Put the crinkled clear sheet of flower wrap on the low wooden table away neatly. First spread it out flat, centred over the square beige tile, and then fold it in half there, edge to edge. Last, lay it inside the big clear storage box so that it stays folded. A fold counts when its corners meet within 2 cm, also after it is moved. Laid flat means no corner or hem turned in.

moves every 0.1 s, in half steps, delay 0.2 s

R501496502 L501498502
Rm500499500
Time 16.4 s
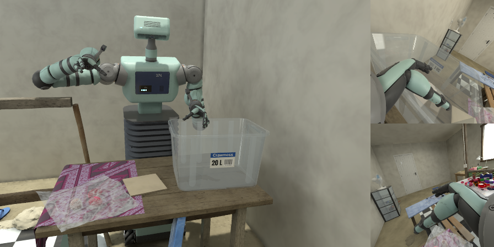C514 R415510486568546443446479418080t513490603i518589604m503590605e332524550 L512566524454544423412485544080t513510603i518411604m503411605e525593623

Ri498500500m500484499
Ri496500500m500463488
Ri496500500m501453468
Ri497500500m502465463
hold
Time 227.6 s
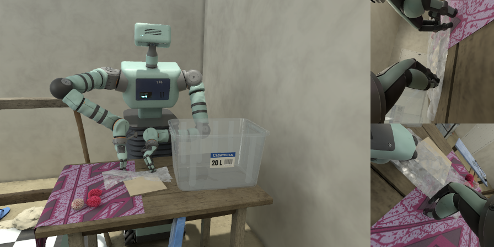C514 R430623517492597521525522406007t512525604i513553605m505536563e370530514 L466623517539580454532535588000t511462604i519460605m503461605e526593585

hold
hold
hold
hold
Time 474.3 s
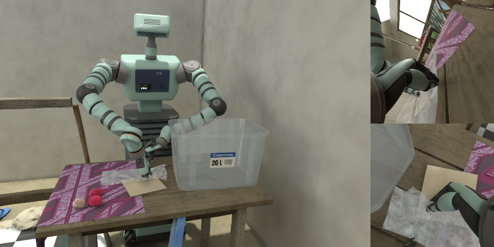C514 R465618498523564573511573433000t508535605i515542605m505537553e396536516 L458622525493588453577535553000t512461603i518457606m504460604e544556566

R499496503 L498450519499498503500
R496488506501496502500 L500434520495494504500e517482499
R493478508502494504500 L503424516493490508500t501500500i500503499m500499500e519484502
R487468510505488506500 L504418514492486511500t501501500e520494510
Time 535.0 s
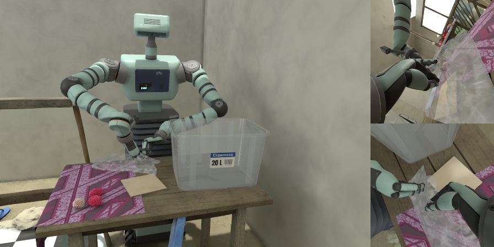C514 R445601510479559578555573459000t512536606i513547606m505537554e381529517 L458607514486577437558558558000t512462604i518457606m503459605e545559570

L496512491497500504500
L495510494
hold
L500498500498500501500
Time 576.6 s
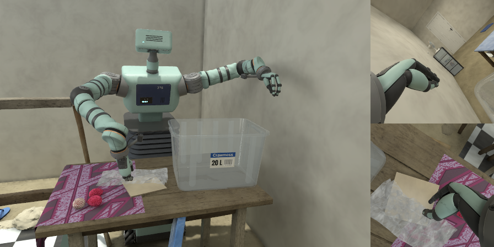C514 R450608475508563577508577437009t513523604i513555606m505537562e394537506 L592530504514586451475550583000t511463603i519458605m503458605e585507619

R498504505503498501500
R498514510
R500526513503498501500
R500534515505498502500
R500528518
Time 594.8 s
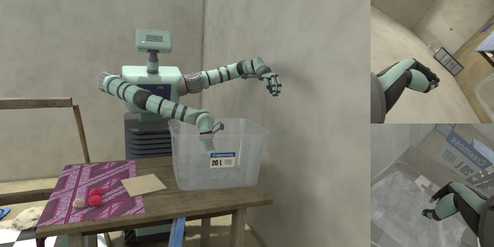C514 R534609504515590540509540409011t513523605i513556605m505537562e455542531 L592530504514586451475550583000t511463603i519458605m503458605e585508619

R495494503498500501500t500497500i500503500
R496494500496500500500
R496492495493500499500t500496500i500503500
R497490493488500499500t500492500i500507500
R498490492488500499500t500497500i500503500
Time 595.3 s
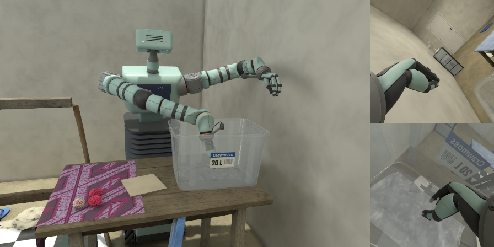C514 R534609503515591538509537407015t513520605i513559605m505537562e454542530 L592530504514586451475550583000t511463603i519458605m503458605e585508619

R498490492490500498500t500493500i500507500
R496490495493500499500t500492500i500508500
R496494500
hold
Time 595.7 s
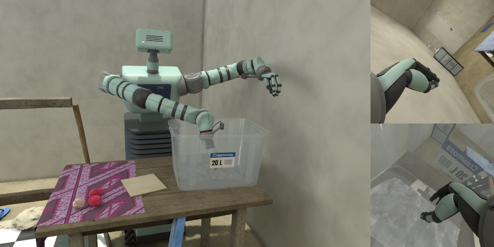C514 R534607501516594531509530405024t513514605i513565606m505537562e454541529 L592530504514586451475550583000t511463603i519458605m503458605e585508619

hold
hold
hold
hold
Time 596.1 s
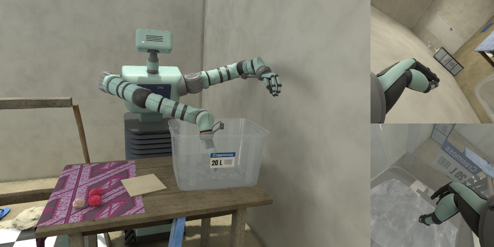C514 R534607501516594531509530405033t513508605i513570606m505537562e454540529 L592530504514586451475550583000t511463603i519458605m503458605e585508619

Lt500499500
hold
R496494502 Lt500499499
R495488504
R493478510
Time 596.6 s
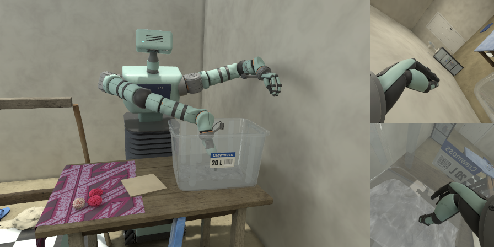C514 R534607501516594531509530405033t513508605i513570606m505537562e454540529 L592530504514586451475550583000t511463603i519458605m503458605e585508619

R491460513499500498500
R491444518501502497500 Lt500498500
R491432518501502497500
R490428516
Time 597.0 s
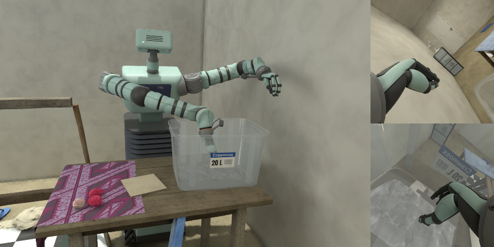C514 R533601503517594530509529405033t513508605i513570606m505537562e451535525 L592530504513586451475550583000t511464602i519458605m503458605e585508619

R487420515501500497500
R484408512501500497500
R481398511501500497500
R481392511501500497500
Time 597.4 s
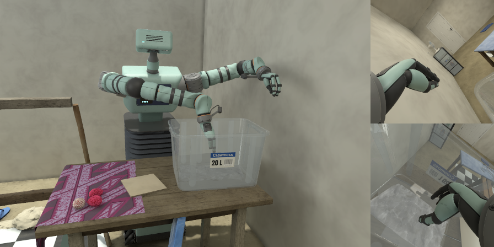C514 R532588506519593530509529405033t513508605i513570606m505537562e447527522 L592530504513586451475550583000t511463603i519458605m503458605e585508619

R476392505501502497500
R470392497
R459398484501500497500
R448404474
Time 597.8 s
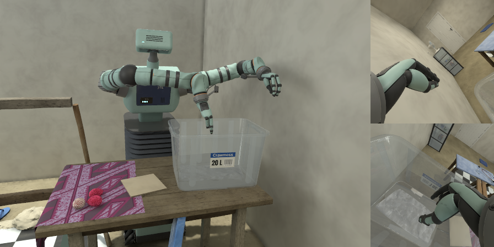C514 R527563507521593530508529405033t513508605i513570606m505537562e439510519 L592530504513586451475550583000t511463603i519458605m503458605e585508619

R433418461501500497500
R423436452
R415454447502500499500
R412468444
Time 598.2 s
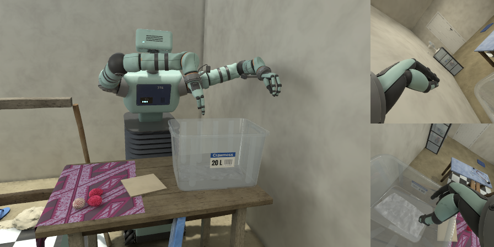C514 R515544500523592530509529405033t513508605i513570606m505537562e425502515 L592530504513586451475550583000t511463603i519458605m503458605e585508619

R419478450500500500500
R431482457
R451486470500502500500
R470490483
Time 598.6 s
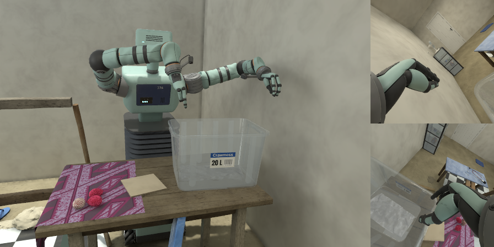C514 R497537488524592531509529405033t513508605i513570606m505537562e409501511 L592530503514586451475550583000t511463603i519458605m503458605e585508619

R485494492500500500500
hold
hold
R497498504
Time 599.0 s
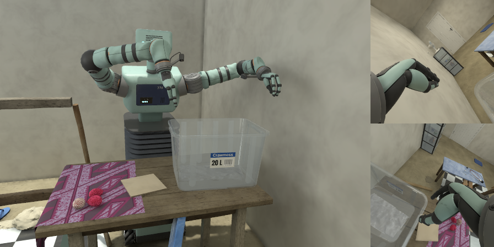C514 R492536484524592531509529405033t513508605i513570606m505537562e406501511 L592530504514586451475550583000t511463603i519458605m503458605e585507619

hold
hold
L498498501503500501500t501500500i500501500m501500500
L499500498506500504500t500503500i500498500m500498500
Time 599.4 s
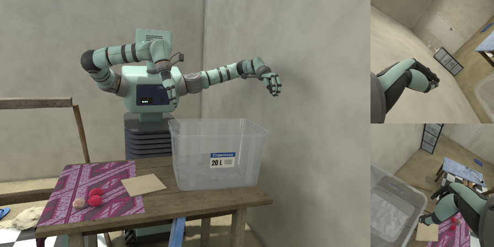C514 R491536484524592531509529405033t513508605i513570606m505537562e406501511 L592530504514586451475550583000t511463603i519458605m503458605e585508619

L501504493512500507500t500511501i500491501m500491501
L502508490518502511500t500507501i500494500m500496500
L503510488523502511500t500508501i500492500m500493500
L502510486524502513500t501502501i500498500m500498500
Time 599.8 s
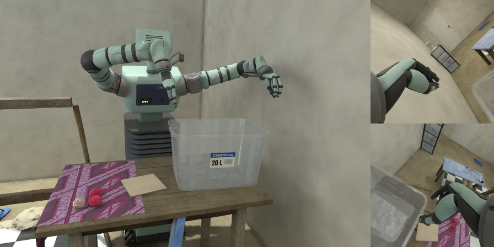C514 R492536484524592531509529405033t513508605i513570606m505537562e406501511 L593532502508591460473541587006t511470604i519452606m503452606e585508615

L502512486525502515500t501506500i499493500m500493500
L502514486526502514500t501501500i499498500m500498500
L504512485526504514500t500506500i499494500m500493500
L504512485526504514500t501501500i500499500m500498500
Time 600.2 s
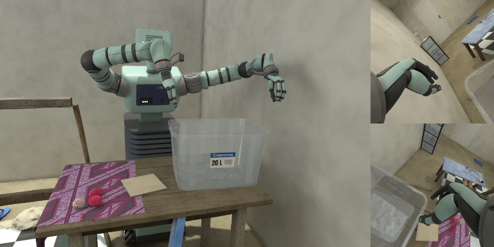C514 R492536484524592531509529405033t513508605i513570606m505537562e406501511 L594536499497598478471520594016t512475604i518446606m503447605e585510604

L502512486526502512500t501506500i500494500m500493500
L502514486526502512500t501501500i500499500m500499500
L503512488524502513500t500506500i500495500m500494500
L503510488521500512500t500501500i500500499m500499500
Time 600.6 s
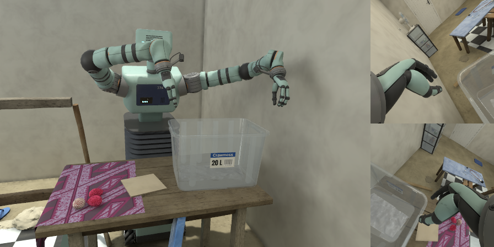C514 R492536484524592531509529405033t513508605i513570606m505537562e406501511 L595540496486599498472498596024t513479604i518442606m503442605e583511591

L500508491517500508500t500506500i500494500m500494500
L498504496511502504500t500510500i500490500m500490500
Lt500515500i500485500m500485500
Lt500518500i500483500m500483500
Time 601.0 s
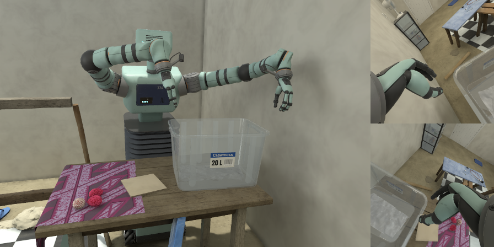C514 R492536484524592531509529405033t513508605i513570606m505537562e406501511 L595542494479597512474483595036t513484604i518436606m503436606e580512581

L498496501500498500500t500518500i500482500m500483500
Lt500516498m500485499
L496496502500500500500t500510498i500491498
hold
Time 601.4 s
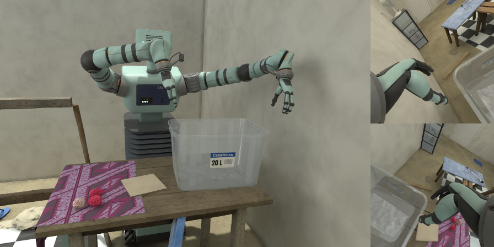C514 R492536484524592531509529405033t513508605i513570606m505537562e406501511 L595542494478597512474482595078t513506604i518415605m503415606e579512581

hold
hold
hold
hold
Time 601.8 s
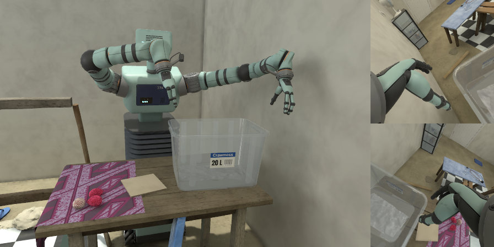C514 R492536484524592531509529405033t513508605i513570606m505537562e406501511 L595542494478597512474482595080t513511603i518411604m503411605e579512581

hold
hold
hold
hold
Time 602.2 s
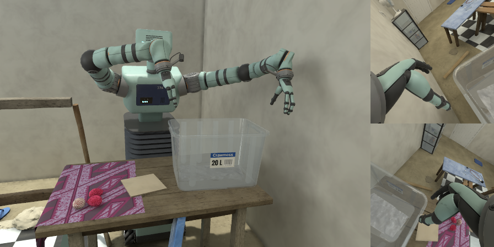C514 R492536484524592531509529405033t513508605i513570606m505537562e406501511 L595542494478597512474482595080t513511603i518410604m503411605e579512581

hold
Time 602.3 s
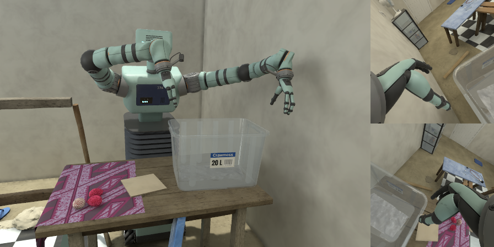C514 R492536484524592531509529405033t513508605i513570606m505537562e406501511 L595542494478597512474482595080t513511603i518410604m503411605e579512581

hold
hold
hold
hold
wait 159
done
